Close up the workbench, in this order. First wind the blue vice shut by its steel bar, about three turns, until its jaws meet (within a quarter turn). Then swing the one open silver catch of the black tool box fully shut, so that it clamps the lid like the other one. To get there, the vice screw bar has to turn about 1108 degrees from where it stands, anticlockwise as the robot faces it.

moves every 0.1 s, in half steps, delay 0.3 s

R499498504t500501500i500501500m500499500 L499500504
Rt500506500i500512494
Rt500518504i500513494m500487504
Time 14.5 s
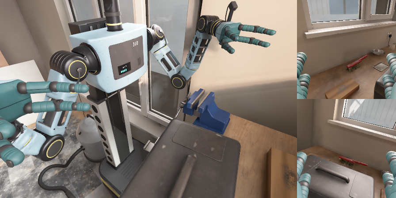C535 R466535292597508477479479405111t519434631i519566631m481566631r481434631e409602333 L578533371530507405405503470112t519566631i519434631m481434631r481566631e542601440

Rt500524504i500513493m500486504
Rt500524503i500512493m500486504
Rt500524500i500512492m500486503
Rt500523498i500511492m500486502
Rt500519497i500507494m500486502
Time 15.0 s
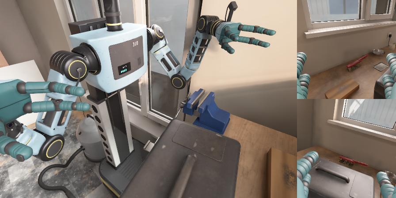C535 R466535292597508477479479405108t519454635i519579625m481555634r481434631e409602333 L578533371530507405405503470112t519566631i519434631m481434631r481566631e542601440

Rt500512497i500504496m500486501
Ri500503497m500486500
Ri500501499m500486500
Rt500501499i500501499m500486499
Rm500486498
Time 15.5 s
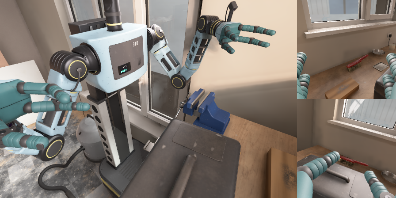C535 R466535292597508477479479405091t519483632i519591616m481536638r481434631e409602333 L578533371530507405405503470112t519566631i519434631m481434631r481566631e542601440

Rm500486498
Rm500487497
Rm500487496
Rm500487496
R500498506m500487495
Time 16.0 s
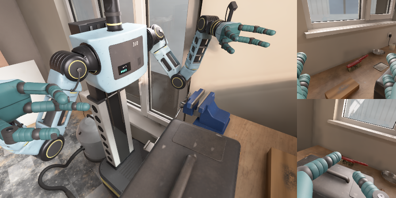C535 R466535292597508477479479405091t519485631i519592615m481515636r481434631e409602333 L578533371530507405405503470112t519566631i519434631m481434631r481566631e542601440

Rm500488494
Rm500490495
Rm500493495
R499498504m500495496
Rm500496496 L499498502
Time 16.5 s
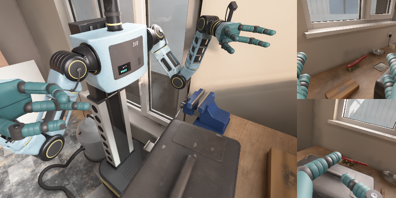C535 R466535292597508477479479405091t519485631i519592615m481497629r481434631e409602333 L578533371530507405405503470112t519566631i519434631m481434631r481566631e542601440

Rm500496496
R503498505m500496496
R512502510499496502500m500497496 L499494504500502500500
R526506520500488506500m500497496 L501486504500504500500
R550514537501478511500m500497496 L501474504500508500500
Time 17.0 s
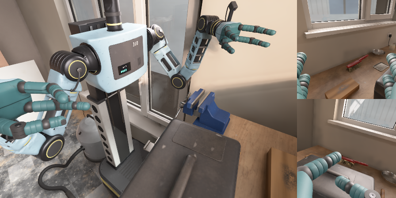C535 R466535292597508477479479405091t519485631i519592615m481490623r481434631e409602333 L578533371530507405405503470112t519566631i519434631m481434631r481566631e542601440

R572522554501470517500m500497496 L501462504498512499500
R588528569501464519500m500498496 L501452504498516499500
R596532577502460521500m500498496 L501446504498518499500
R597534584502460521500m500498496 L503446505500518500500
R595536590502460521500m500498496 L501452504500516500500
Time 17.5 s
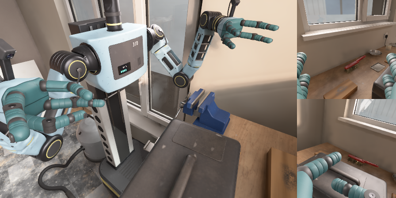C535 R475538298598515489492479403091t519485631i519592615m481485617r481434631e409601332 L578529371526507404403503475112t519566631i519434631m481434631r481566631e545598439

R592540593502460521500m500498496 L501462504500512500500
R590542594502460521500m500498496 L499474504
R585544597500462521500m500498496 L499484504498504499500
R580546598500462521500m500498496
R575548601501464519500m500499496
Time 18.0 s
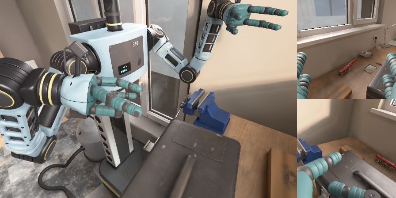C535 R495546316594530516523481404091t519485631i519592615m481483612r481434631e408596326 L578519371515508401401503486112t519566631i519434631m481434631r481566631e552589435

R572552604501466519500m500499496
R565554606501468517500m500499496
R560556609499468516500m500499496
R554556611500470515500m500499496
R549558614500472515500m500499496e576510488
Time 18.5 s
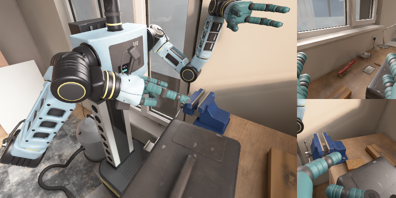C535 R511557337582543539549487414091t519485631i519592615m481480606r481434631e411588318 L578518371514507401401503487112t519566631i519434631m481434631r481566631e553588435

R542562616501474513500m500499496e579522500
R535564618499474512500m500499496e581528508
R527564618499476512500m500499496e575530515
R520564618499478512500m500500496e571532522
R514566620497480510500m500500496e563536528
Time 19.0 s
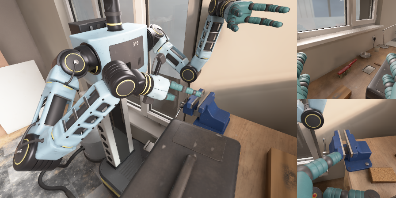C535 R521569360567551554566493425091t519485631i519592615m481479600r481434631e424587313 L578518371514507401401503487112t519566631i519434631m481434631r481566631e553588435

R508566619498482508500m500500496
R500564610498486506500m500500496
R495554596498488506500m500500495
R494542573
R494528550m500500495
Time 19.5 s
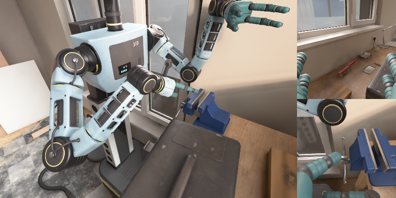C535 R525583384554556563577498436091t519485631i519592615m481478594r481434631e438593318 L578518371514507401401503487112t519566631i519434631m481434631r481566631e553588435

Rm500500495
R496506513500498500500
Rm500500496
hold
hold
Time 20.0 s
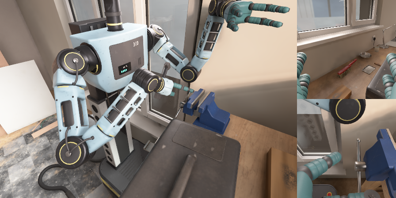C535 R524591396551557565579499439091t519485631i519592615m481478587r481434631e442598323 L578518371513507401401503487112t519566631i519434631m481434631r481566631e553588435

hold
hold
R498500499
R497500497 L495498503
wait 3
R499500504
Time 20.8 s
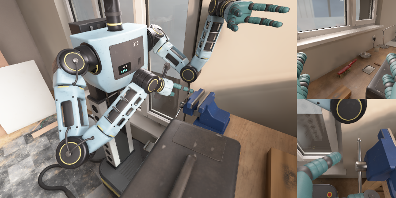C535 R524591396550557565580499440091t519485631i519592615m481479584r481434631e442598323 L578518371513507401401503487112t519566631i519434631m481434631r481566631e553588435

R501504513
R505510526500502500500
R509522550499504498500
R513536572499506496500
R514550589500506494500
R514562596502508494500e512546568
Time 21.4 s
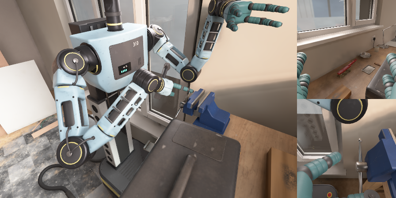C535 R524592397550557565580499439091t519485631i519592615m481479584r481434631e443599324 L578518371513507401401503487112t519566631i519434631m481434631r481566631e553588435

R512574595502508494500e501546571
R512580589e495542569
R526582582499504496500
R541582574
R547594553
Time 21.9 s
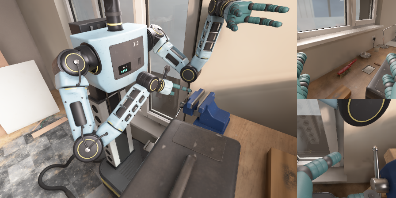C535 R528602414555555562577497436091t519485631i519592615m481478584r481434631e447606335 L578518371513507401401503487112t519566631i519434631m481434631r481566631e553588435

R540610528
R512624495i500495505
R487628465i500491508
R459610432i500489509
R439586408i500489509
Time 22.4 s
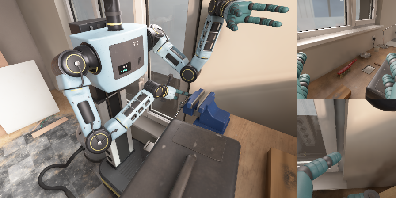C535 R535620427558554561575494434094t519485631i519596611m481478584r481434631e448611345 L578518371513507401401503487112t519566631i519434631m481434631r481566631e553588435

R422548393i500492506
R416506387i500503498
R419458396i500512491 L497498497
R430420411i500512492
R449390440i500512492
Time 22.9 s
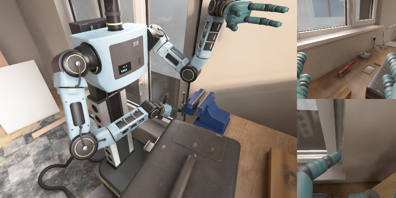C535 R528640416557555561576493435078t519485631i519579625m481478584r481434631e436608335 L578518372513507401401503487112t519566631i519434631m481434631r481566631e553588435

R469372468i500512492
R496366507i500512492
R522372540i500512491
R546392571i500510492
R565420591i500507495
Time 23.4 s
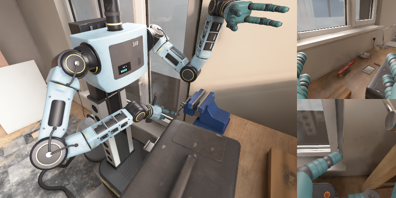C535 R515625400556555561576495435077t519485631i519578626m481478584r481434631e423596320 L578518371513507401401503487112t519566631i519434631m481434631r481566631e553588435

R578462605i500504496e632552585
R583502609i500503497 L499500504
R578546597i500503497
R567582579i500502498
R546612549
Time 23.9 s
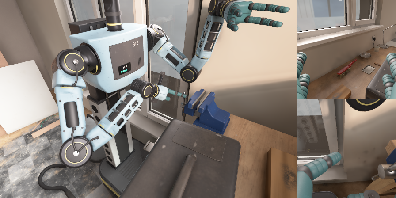C535 R524606412557555561575496434092t519485631i519593614m481478584r481434631e443603328 L578518371514507401401503487112t519566631i519434631m481434631r481566631e553588435

R526630518 L498498501
R497636480
R474628447
R447604416i500496505
R430572397i500496503
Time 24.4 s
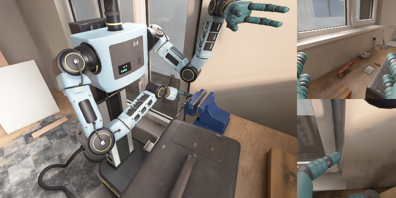C535 R537621427558554561575494434098t519485631i519599608m481478584r481434631e452608341 L578518371514507401401503487112t519566631i519434631m481434631r481566631e553588435

R418530387i500498501
R416486387 L497500497
R422442401i500505496
R435406421i500508493
R457380454
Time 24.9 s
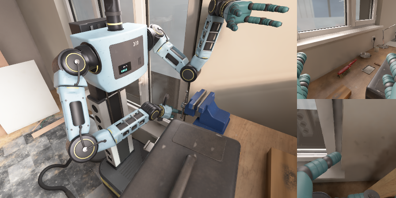C535 R528640413557555561576493436086t519485631i519587619m481478584r481434631e438604330 L578518372513507401401503487112t519566631i519434631m481434631r481566631e553588435

R479366486i500510492
R506368523i500508493 L498498501
R530380554i500507494
R556408582i500507493
R571438599i500504496 L499498504
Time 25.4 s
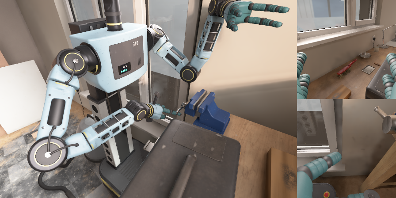C535 R516622399557555561575495435086t519485631i519587619m481478584r481434631e426592317 L578518371513507401401503487112t519566631i519434631m481434631r481566631e553588435

R580480606i500503497
R581520602
R572564589i500501500
R560598567i500498503
R538622536i500494506
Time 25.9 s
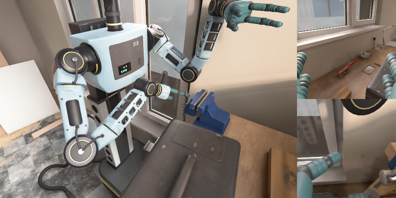C535 R527606413557555561575497434092t519485631i519594613m481478584r481434631e448599325 L578518371514507401401503487112t519566631i519434631m481434631r481566631e553588435

R514636502i500490510
R485634465i500490510
R460622435
R436592409i500496504
R421558392i500503497
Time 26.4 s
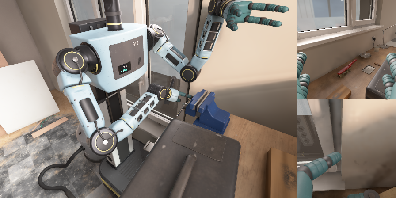C535 R539623426558554561575494434094t519485631i519596612m481478584r481434631e456605337 L578518372514507401401503487112t519566631i519434631m481434631r481566631e553588435

R414512386i500504496 L496498499
R415470389i500504496
R427428406i500504496 L497500497
R443396432i500506495
R466374467i500511492
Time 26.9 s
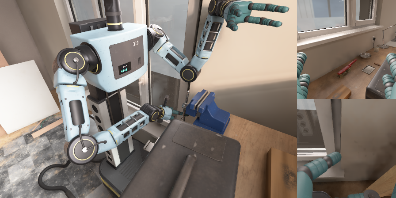C535 R528639410557555561576493436083t519485631i519585622m481478584r481434631e440600325 L578518372513507401401503487112t519566631i519434631m481434631r481566631e553588435

R490366499502502501500i500512492
R517374534
R540388563i500511491
R560420588
R575456602i500504496
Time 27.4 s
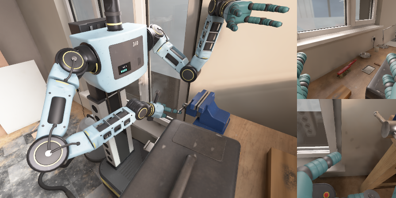C535 R518620398557555561575495435079t519485631i519580624m481478584r481434631e430588313 L578518371513507401401503487112t519566631i519434631m481434631r481566631e553588435

R578498605i500504496 L498498506
R576534597i500503496
R558560573
R541574547
R519568520
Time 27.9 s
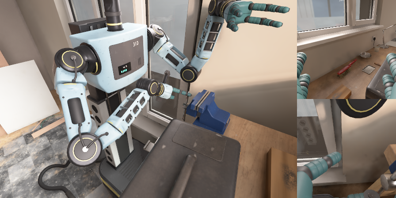C535 R530606414557555561575497434093t519485631i519595613m481478584r481434631e452595323 L578518371514507401401503487112t519566631i519434631m481434631r481566631e553588435

R506556502
R497536495
Ri500496504
Ri500495505
Ri500494506
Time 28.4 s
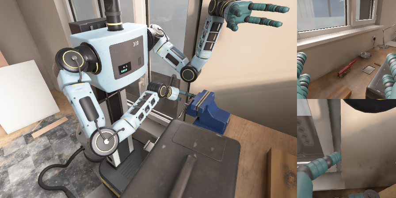C535 R538618424558554561575495434097t519485631i519599609m481478584r481434631e459600332 L578518371514507401401503487112t519566631i519434631m481434631r481566631e553588435

Ri500491508
Ri500489509
Ri500489509
Ri500490508
Ri500493506
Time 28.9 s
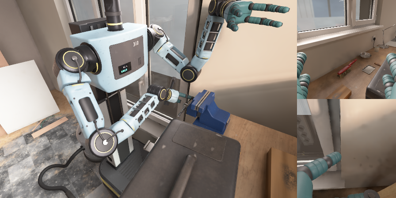C535 R538620423557554561575495434094t519485631i519595612m481478584r481434631e458600332 L578518371513507401401503487112t519566631i519434631m481434631r481566631e553588435

Ri500496504
hold
Ri500498502
Ri500499501
Ri500500499e484522520
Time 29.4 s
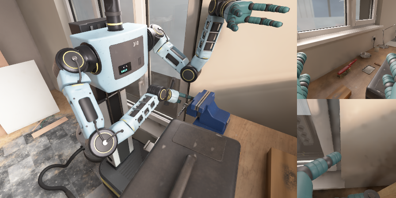C535 R538620423557554561575495434089t519485631i519590617m481478584r481434631e458600332 L578518371513507401401503487112t519566631i519434631m481434631r481566631e553588435

Ri500502498e463548548
R498498501e445566576
Ri500499500e437568596
Ri500500499e437562611
Ri500499500e438554622
